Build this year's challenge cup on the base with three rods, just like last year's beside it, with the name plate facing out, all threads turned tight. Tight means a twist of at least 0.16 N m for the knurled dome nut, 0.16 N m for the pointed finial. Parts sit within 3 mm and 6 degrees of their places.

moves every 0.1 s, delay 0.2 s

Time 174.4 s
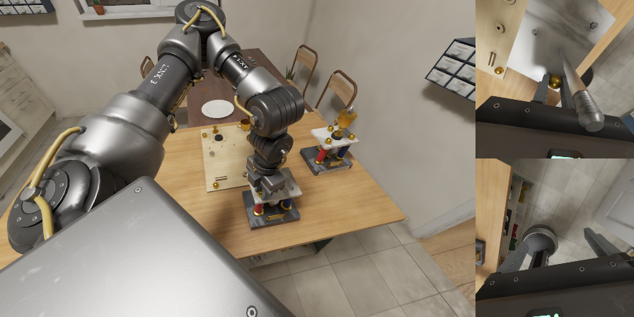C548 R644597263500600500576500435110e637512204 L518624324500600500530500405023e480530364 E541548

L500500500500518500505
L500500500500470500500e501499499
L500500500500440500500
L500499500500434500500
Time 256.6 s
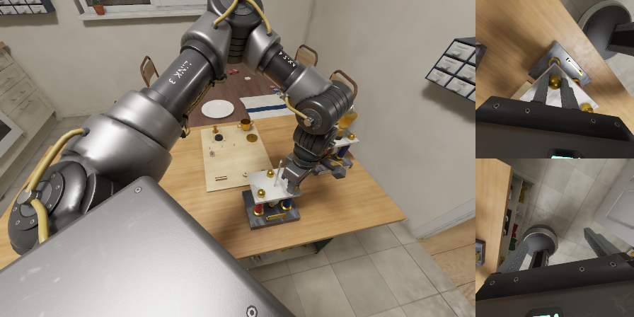C548 R644597263500600500576500435110e637512204 L543624329500600500419500442028e497523355 E541548

L500500500500436500500
L500499500500432500500
L499500500500433500500
L499500500500433500500e498507503
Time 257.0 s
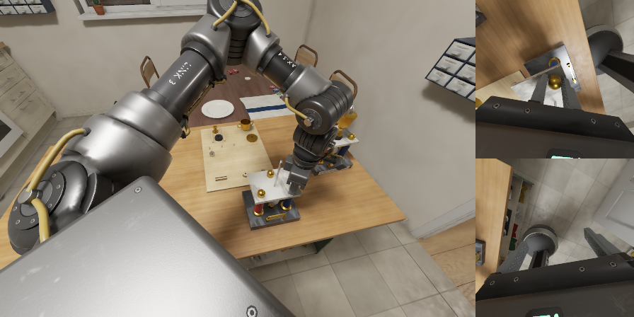C548 R644598263500600500576500435110e637512204 L543624329500600500477500403028e497526356 E541548

L500500500500432500500
L500500500500459500489
L500500499500507500500
L500500500501547500500
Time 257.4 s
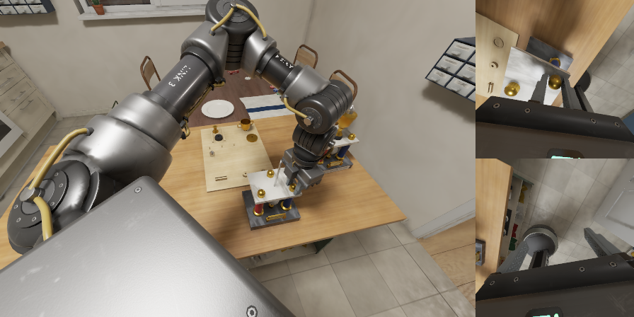C548 R644597263500600500576500435110e637512204 L543624329500600500553499415027e496528358 E541548

L500500500501565500500e504492495
L500500500500568500500
L500500500500568500500
L500500500500568500500e502489495
